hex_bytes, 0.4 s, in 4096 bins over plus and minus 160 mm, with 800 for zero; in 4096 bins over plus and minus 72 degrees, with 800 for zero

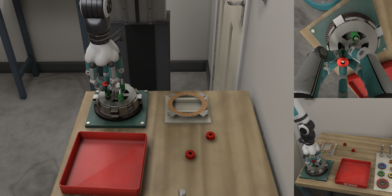R -154 611 907, 0 100 0, 4 0 -100, 20, tips 0 -18 146, 17 -6 146, 10 14 147, -11 15 147, -17 -6 146. Base. Camera 1562, -3 59 80, 100 5 0

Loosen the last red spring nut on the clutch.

8008008007FF8012FCF7D800800800800800800800800800800800800800800800800800800
